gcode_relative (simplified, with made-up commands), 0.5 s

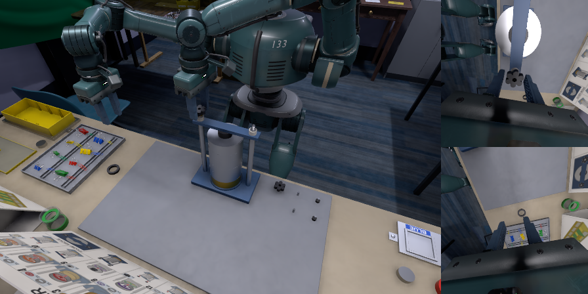R 473 -312 247, 1 1 -100, 100 0 1, 38. L 389 -73 276, 0 0 -100, 99 -14 0, 41. Base. Camera 859 208 672, -64 -30 -70, -41 91 -2

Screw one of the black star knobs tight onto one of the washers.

T2 G91 G1 X0.0 Y0.0 Z0.0 A0.0 B0.0 C-6.0 S1.5
